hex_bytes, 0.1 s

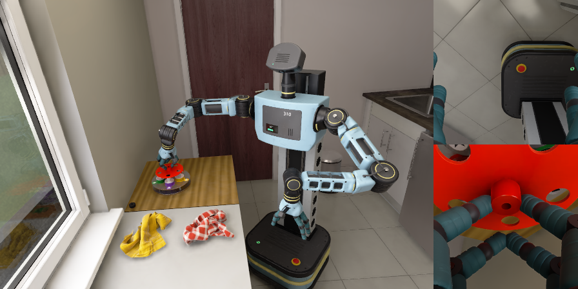R -307 663 1232, -22 91 34, -84 0 -54, 18, tips 18 -16 130, 19 17 131, -19 6 126, -19 -6 127. L 235 774 846, 0 100 0, -76 0 65, 112, tips 19 66 131, 19 -66 131, -19 -66 131, -19 66 131. Base. Camera 1493, -3 42 91, 100 8 0

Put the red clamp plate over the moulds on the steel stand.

80D7FF81C800800800F9D800800800800800800800800800800800800800800800800800800000800800800800800800800800800800800800800800800
